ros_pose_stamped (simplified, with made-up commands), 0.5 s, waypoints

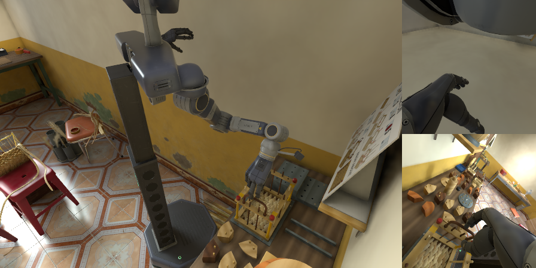R 235 -452 251, -1 0 -100, -90 -43 1, 34, tips 15 26 124, 24 67 125, 7 83 131, -10 40 66, -22 39 59. L 280 317 600, 89 -2 -45, -35 58 -73, 96, tips 15 12 123, 21 -106 124, 4 -106 125, -13 -107 122, -28 -104 102. Base. Camera -178 -881 980, 31 72 -62, 90 -43 -5
right_pose: {position: {x: 0.2354, y: -0.4523, z: 0.2511}, orientation: {x: 0.846, y: -0.533, z: -0.004, w: 0.002}}
right_gripper: {position: 0.0339}
right_thumb: {thumb_x: 0.0145, thumb_y: 0.0261, thumb_z: 0.1244}
right_index: {index_x: 0.0239, index_y: 0.0670, index_z: 0.1252}
right_middle: {middle_x: 0.0065, middle_y: 0.0829, middle_z: 0.1305}
right_ring: {ring_x: -0.0097, ring_y: 0.0399, ring_z: 0.0660}
right_little: {little_x: -0.0217, little_y: 0.0390, little_z: 0.0595}
left_pose: {position: {x: 0.2805, y: 0.3167, z: 0.6003}, orientation: {x: -0.382, y: 0.760, z: -0.248, w: 0.464}}
left_gripper: {position: 0.0960}
left_thumb: {thumb_x: 0.0150, thumb_y: 0.0120, thumb_z: 0.1231}
left_index: {index_x: 0.0211, index_y: -0.1057, index_z: 0.1242}
left_middle: {middle_x: 0.0040, middle_y: -0.1062, middle_z: 0.1253}
left_ring: {ring_x: -0.0125, ring_y: -0.1069, ring_z: 0.1215}
left_little: {little_x: -0.0281, little_y: -0.1044, little_z: 0.1022}
base: {forward: 0.0000, left: 0.0000, turn_left: 0.000}

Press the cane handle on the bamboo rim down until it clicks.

right_pose: {position: {x: 0.2336, y: -0.4514, z: 0.2631}, orientation: {x: 0.846, y: -0.533, z: -0.001, w: 0.000}}
right_gripper: {position: 0.0276}
right_thumb: {thumb_x: 0.0147, thumb_y: 0.0268, thumb_z: 0.1244}
right_index: {index_x: 0.0238, index_y: 0.0682, index_z: 0.1250}
right_middle: {middle_x: 0.0066, middle_y: 0.0687, middle_z: 0.1255}
right_ring: {ring_x: -0.0097, ring_y: 0.0399, ring_z: 0.0658}
right_little: {little_x: -0.0211, little_y: 0.0393, little_z: 0.0585}
left_pose: {position: {x: 0.2796, y: 0.3176, z: 0.6005}, orientation: {x: -0.383, y: 0.759, z: -0.248, w: 0.464}}
base: {forward: 0.0001, left: -0.0002, turn_left: 0.000}
